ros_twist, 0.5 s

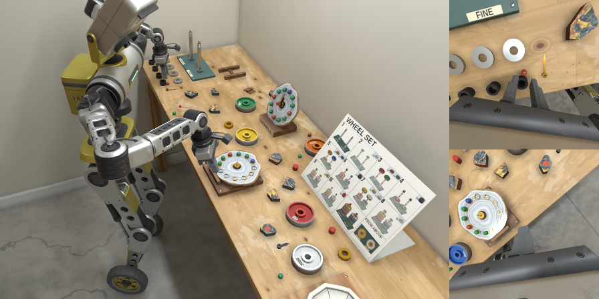R 434 -251 173, 30 0 -96, 1 -100 0, 0. L 92 506 59, 12 1 -99, 5 -100 0, 25. Base. Camera 541 -1175 1088, -6 74 -66, 99 10 2

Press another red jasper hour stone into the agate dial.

right_twist: {linear: {x: 0.000, y: 0.000, z: 0.000}, angular: {x: 0.00, y: 0.00, z: 0.00}}
right_gripper: {position: 0.000}
left_twist: {linear: {x: 0.008, y: -0.001, z: -0.078}, angular: {x: 0.00, y: 0.00, z: 0.06}}
left_gripper: {position: 0.025}
cmd_vel: {linear: {x: 0.000, y: 0.000}, angular: {z: 0.000}}
